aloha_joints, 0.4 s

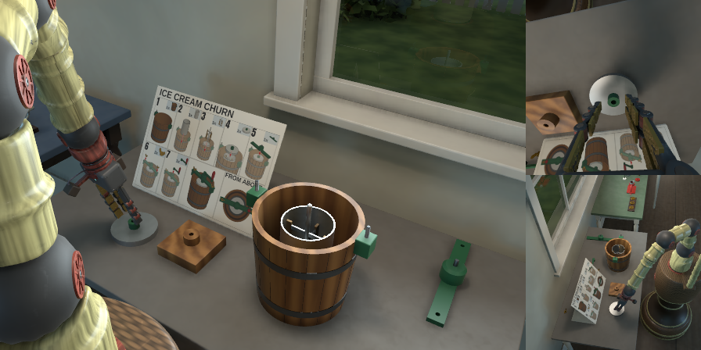R joints -43 6 66 76 -32 25 80, 481 330 69, 28 -5 -96, 17 99 0, 49. Torso joints 203. Base. Camera -152 -399 809, 72 40 -56, 49 -87 2
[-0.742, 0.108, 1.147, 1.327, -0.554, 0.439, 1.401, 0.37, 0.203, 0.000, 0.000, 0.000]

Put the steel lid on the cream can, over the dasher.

[-0.732, 0.147, 1.173, 1.287, -0.590, 0.410, 1.430, 0.36, 0.204, 0.000, 0.000, 0.000]
